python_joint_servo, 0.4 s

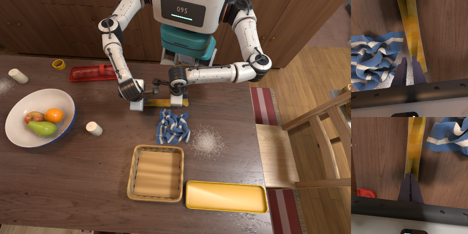R joints 88 3 -90 49 99 -108 -60, 494 -69 38, -36 -11 -93, 89 27 -37, 2. L joints 88 26 -87 89 95 -94 -10, 459 92 41, -12 -4 -99, -95 -29 13, 15. Torso joints 231. Base. Camera 845 215 754, -41 -13 -90, -34 94 2
right.servo_j([1.535, 0.060, -1.563, 0.847, 1.728, -1.886, -1.048])
right.gripper.move(0.002)
left.servo_j([1.533, 0.456, -1.512, 1.556, 1.664, -1.635, -0.173])
left.gripper.move(0.015)
torso.move(0.231)
base.move(0.000, 0.000, 0.000)

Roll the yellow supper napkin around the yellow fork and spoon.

right.servo_j([1.550, 0.060, -1.598, 0.847, 1.761, -1.870, -1.051])
right.gripper.move(0.003)
left.servo_j([1.577, 0.493, -1.482, 1.695, 1.607, -1.602, -0.076])
left.gripper.move(0.026)
torso.move(0.232)
